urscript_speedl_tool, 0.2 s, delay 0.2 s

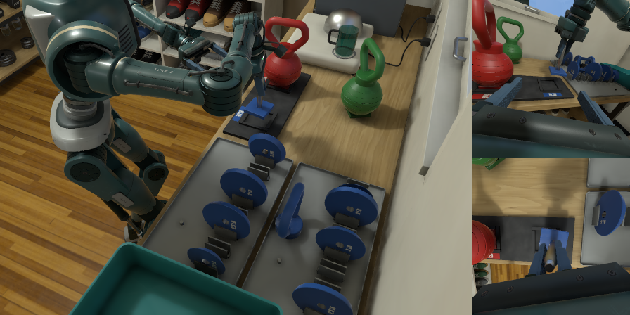R 77 715 961, 24 97 -3, -17 1 -98, 18. L -73 740 1141, 73 11 -67, -67 1 -74, 110. Base. Camera 1712, 0 72 69, 100 0 0

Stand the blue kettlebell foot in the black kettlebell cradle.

speedl(in_tool([-0.004, -0.008, 0.013, 0.01, -0.01, -0.04]), a=5) # right
rq_move(254) # right
speedl(in_tool([0.000, 0.000, 0.000, 0.00, 0.00, 0.00]), a=5) # left
rq_move(0) # left
set_base([0.000, 0.000, 0.00])
